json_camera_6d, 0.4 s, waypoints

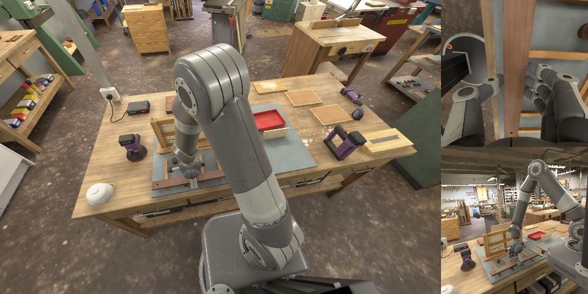R -138 160 863, -1 56 83, -20 -81 55, 38, tips 0 -32 175, 30 30 178, 0 30 178, -30 30 178. Base. Head -11 53. Camera 846, 0 -60 -80
{"arm": {"position": [-0.138, 0.160, 0.863], "rotation": [-0.979, 0.163, -0.122, -0.203, -0.813, 0.545], "gripper": 0.038, "thumb": [0.000, -0.032, 0.175], "index": [0.030, 0.030, 0.178], "middle": [0.000, 0.030, 0.178], "ring": [-0.030, 0.030, 0.178]}, "base": [0.000, 0.000, 0.000], "head": [-0.190, 0.930]}

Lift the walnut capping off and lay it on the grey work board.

{"arm": {"position": [-0.138, 0.172, 0.877], "rotation": [-0.979, 0.162, -0.124, -0.203, -0.813, 0.545], "gripper": 0.025, "thumb": [0.000, -0.029, 0.174], "index": [0.030, 0.029, 0.178], "middle": [0.000, 0.029, 0.177], "ring": [-0.030, 0.028, 0.178]}, "base": [0.000, 0.000, 0.000], "head": [-0.189, 0.929]}
